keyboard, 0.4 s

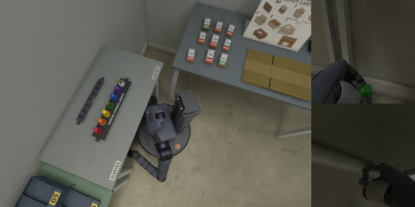R -388 1085 291, -88 11 46, 13 -88 46, 0, tips 33 78 95, 29 110 122, 5 41 64, -10 37 59, -22 38 54. L -349 1509 118, -45 73 52, 89 32 32, 12, tips 15 -27 124, 15 -63 126, 7 -45 63, -11 -43 56, -22 -42 51. Base. Camera 1777, 0 94 34, 100 0 0

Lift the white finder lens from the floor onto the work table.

L> x12 B 10 0 -0.2
